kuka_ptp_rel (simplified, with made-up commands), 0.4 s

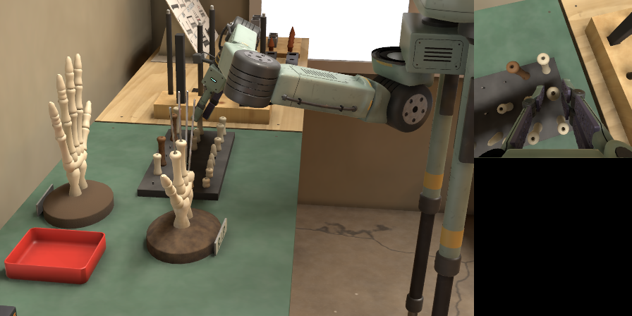R joints -36 104 83 121 101 80 -74, 703 -206 881, 46 -12 -88, -25 -97 0, 31. Torso joints 588. Base. Camera 386 1456 1491, 12 -91 -40, -99 -14 1

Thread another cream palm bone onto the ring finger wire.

PTP_REL {A1 0.03, A2 0.00, A3 0.06, A4 -0.01, A5 0.06, A6 -0.03, A7 -0.02}
GRIP(10.0)
